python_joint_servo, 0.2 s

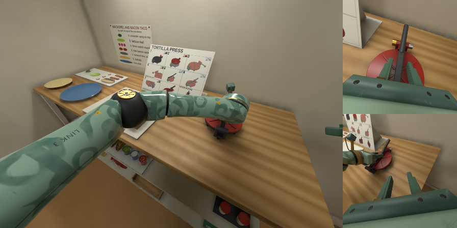R joints 92 101 -64 132 105 -55 -152, 483 -363 185, 74 30 -60, 38 -92 0, 38. L joints 103 -10 -98 66 63 -74 -82, 666 -147 66, 76 -19 -62, -25 -97 0, 37. Torso joints 222. Base. Head 11 40. Camera 202 16 405, 76 15 -64, 19 -98 0
right.servo_j([1.608, 1.755, -1.123, 2.296, 1.836, -0.965, -2.652])
right.gripper.move(0.038)
left.servo_j([1.795, -0.167, -1.714, 1.144, 1.100, -1.288, -1.440])
left.gripper.move(0.037)
torso.move(0.222)
base.move(0.000, 0.000, 0.000)
head.move(0.192, 0.690)

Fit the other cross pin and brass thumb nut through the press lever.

right.servo_j([1.609, 1.756, -1.123, 2.297, 1.836, -0.966, -2.652])
left.servo_j([1.813, -0.156, -1.698, 1.167, 1.130, -1.312, -1.440])
head.move(0.190, 0.691)
